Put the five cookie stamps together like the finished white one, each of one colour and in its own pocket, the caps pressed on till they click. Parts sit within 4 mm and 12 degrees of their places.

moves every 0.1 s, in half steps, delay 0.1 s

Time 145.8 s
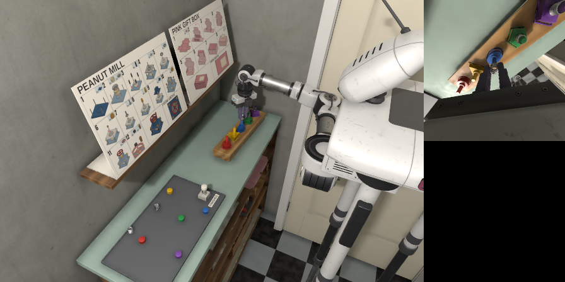C540 R541724564499600499586501551017e619676520

R500524500
R502526499
R500526500
R500522500
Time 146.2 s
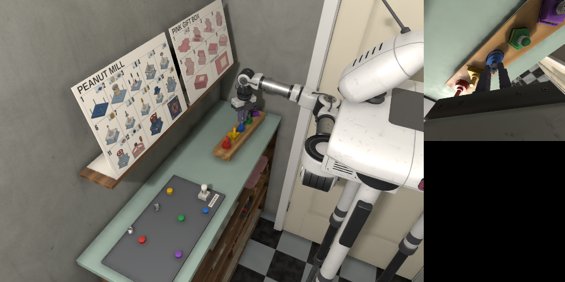C540 R541729565499600500586501551017e620678520

R500516500
R500508500
hold
hold
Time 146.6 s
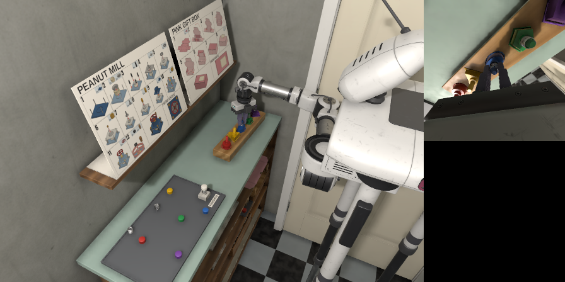C540 R541732565499600499586501551017e620680520

R500500500500500500512
hold
hold
hold
hold
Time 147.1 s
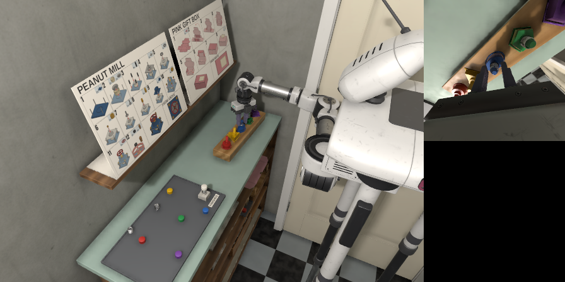C540 R541732565499600500586501551029e620680520

hold
R500486500
R500462500
R487450484501500502503
R465456456504498503500
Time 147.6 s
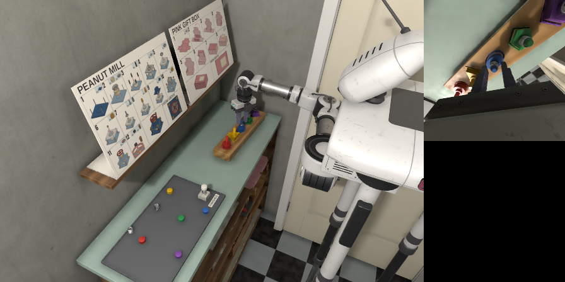C540 R541729565499600500586501551029e620678520

R448472433505498502500
R438482422505498502500
R436492419505498504500
R436498419505498504500
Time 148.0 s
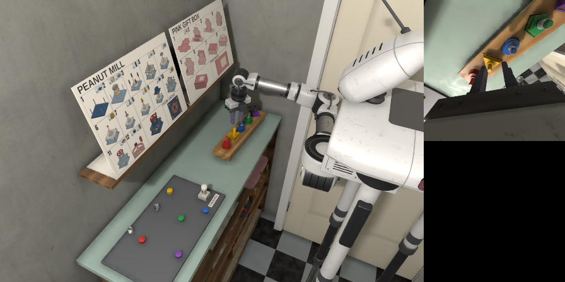C540 R531721552497600503585501552032e617674520

R436500419505498504500e462500509
R435500417504498503500e456502510
R435502417504498503500
R437506418505498504500
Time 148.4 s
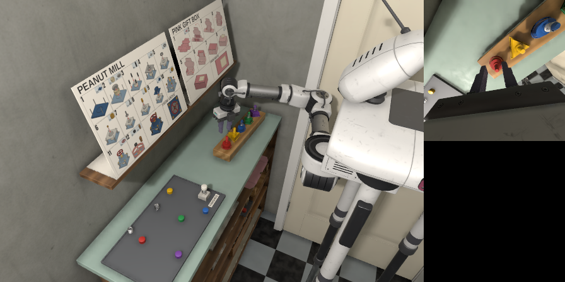C540 R517721534495600507584501554032e610673522

R437508418505498504500
R436506419505498504500
R436508419506498503500
R436510419506498503500
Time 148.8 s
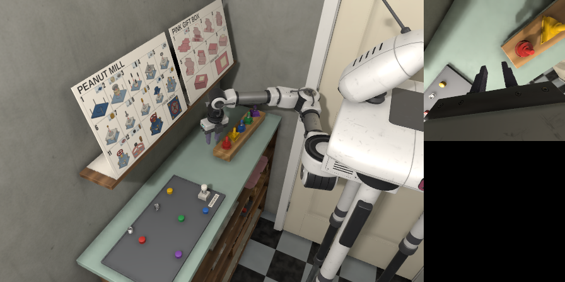C540 R503722516492599510584501555032e597672524

R436510419505498504500
R436510419505498504500
R437512418504498503500
R436514419504498503500
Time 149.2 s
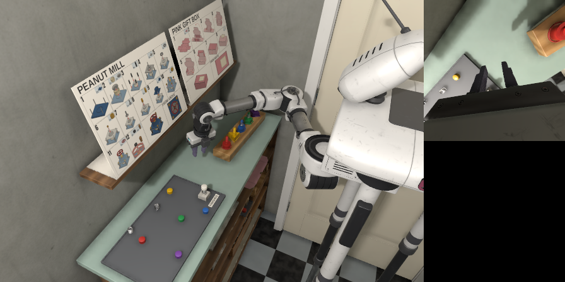C540 R489725498489598515583501556032e580670523

R436514419505498504500e411506478
R437516418505498504500
R437518418505498504500
R437518421506498503500
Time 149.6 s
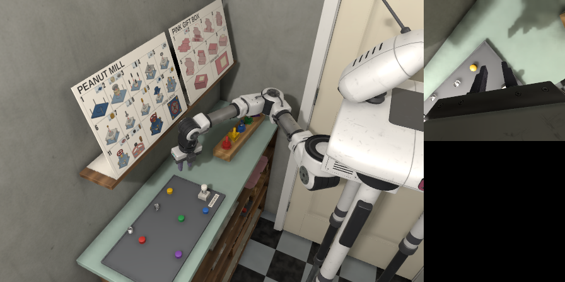C540 R476728481487598518582500557032e560671518

R437520421506498503500
R438522420505498504500
R442526422505498504500
R446526429505498504500
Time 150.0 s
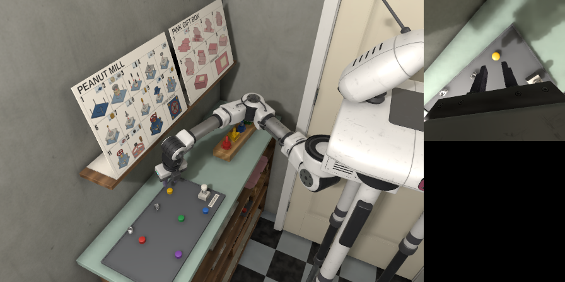C540 R462732463485596522581500558032e541671508

R455526442503498505500
R465526457502498504500
R479520473e474520478
hold
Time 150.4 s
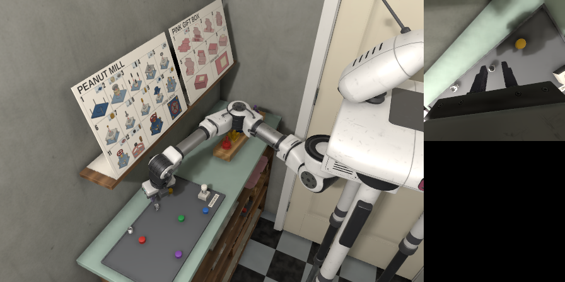C540 R452738450482595524581500559032e528674498

hold
hold
hold
R502514499
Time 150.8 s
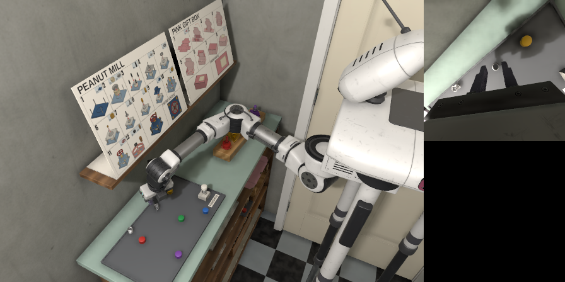C540 R451739449482595524581500559032e527675497

R503528501501498502500
R503536501
R501534502
R500524500
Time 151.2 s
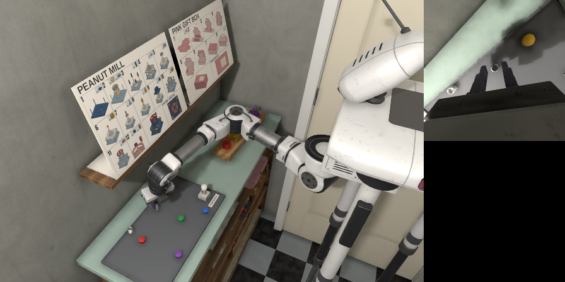C540 R451744449481595525580500560032e527678497

R500514500
R500508500
hold
hold
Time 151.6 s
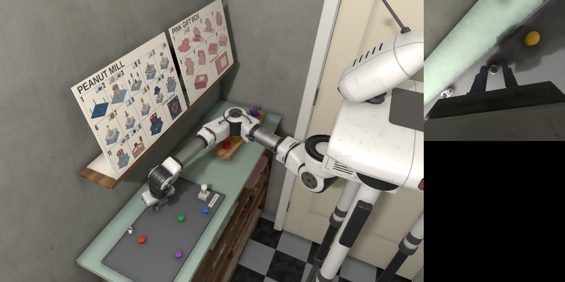C540 R451748449481595524580501560032e527679497

R500498500500500500468
hold
R500500500
hold
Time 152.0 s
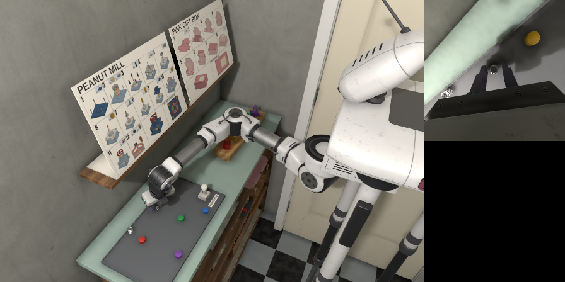C540 R451748449481595524580501560028e527679497

hold
hold
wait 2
R508484511
R521466527
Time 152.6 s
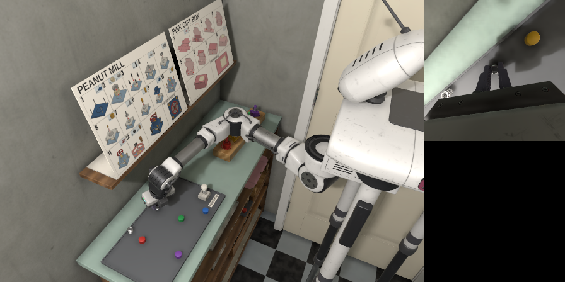C540 R452748449481595524580500560017e527679497

R538458550
R551460565
R559464575
R561468579
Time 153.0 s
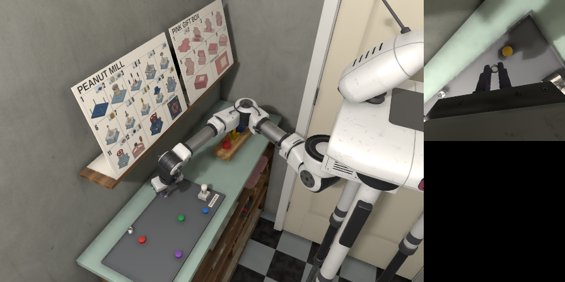C540 R461739461481595524580501560017e537674505

R562470578e588486550
R562470578e590490544
R563472579
R563474579
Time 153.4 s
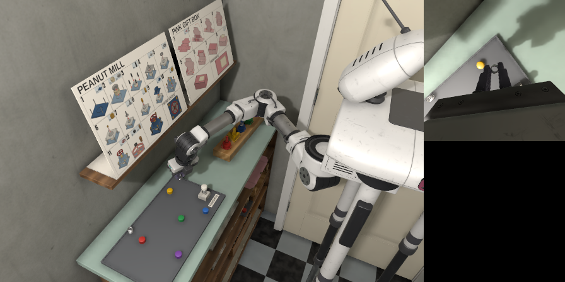C540 R474732478481595524580501560017e556671516

R563474579
R562476580
R562476580
R563478579e596500509
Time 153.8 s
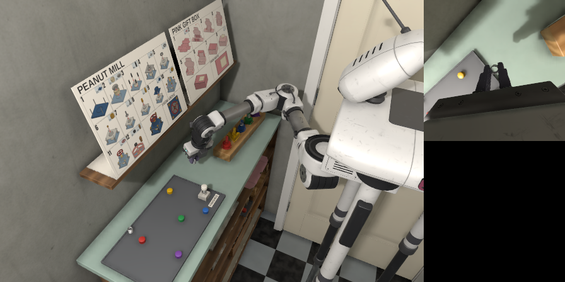C540 R488727495481595524580501560017e577667522

R563478579
R564482581
R564482581
R564484581
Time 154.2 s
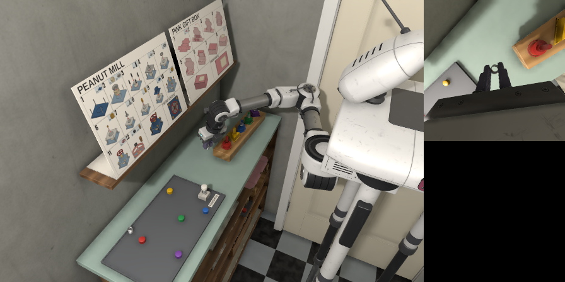C540 R501722513481595524580501560017e598667523

R564486581
R564488581
R564492581
R564496581e566518483
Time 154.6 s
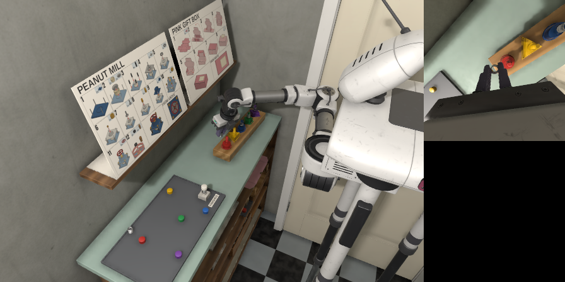C540 R515719530480595524580501560017e615668520

R562502576
R555508568
R542514552
R529518537
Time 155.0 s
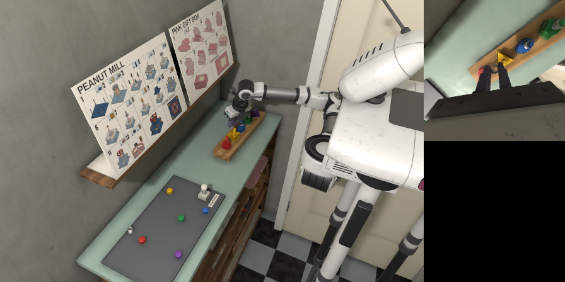C540 R528720546480595525580501560017e627671516

R515512519
hold
R500500500
hold
hold
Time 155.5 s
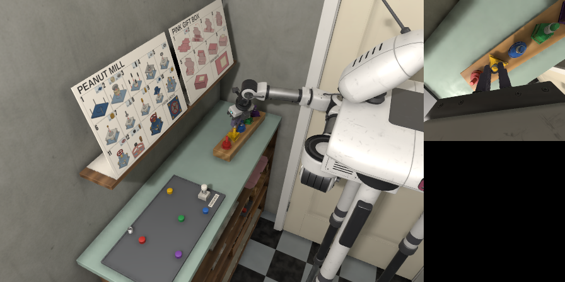C540 R531722549481595525580501560017e630673515

R500506500
R499514498
R499522498
R498524501
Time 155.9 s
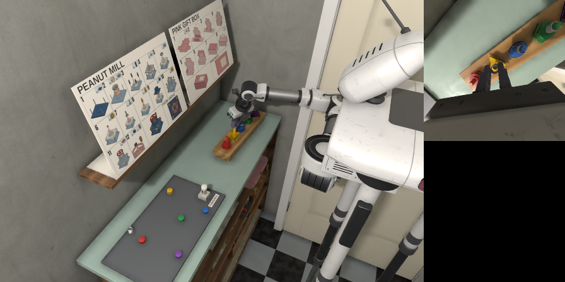C540 R531724549481595525580501560017e630674515

R500526500
R500526500
R500522500
R500516500
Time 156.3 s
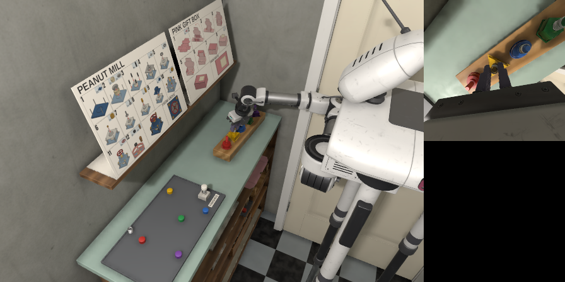C540 R530730549481595525580501560017e630676515

R500508500
hold
hold
R500500500500500500512
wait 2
